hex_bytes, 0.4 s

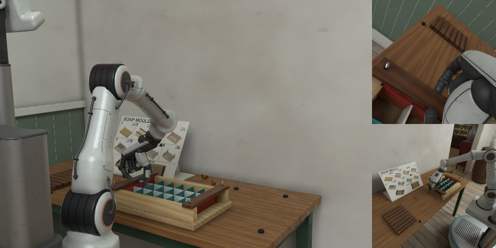R -210 488 1563, 0 100 0, -82 0 57, 19, tips 24 39 154, 24 95 156, 9 64 89, -15 61 80, -31 60 72. Base. Camera 558, 0 16 99, 100 2 0

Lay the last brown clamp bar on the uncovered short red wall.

7FD800807800800800D017F97628237EF894823800800800800800800800800800800800800
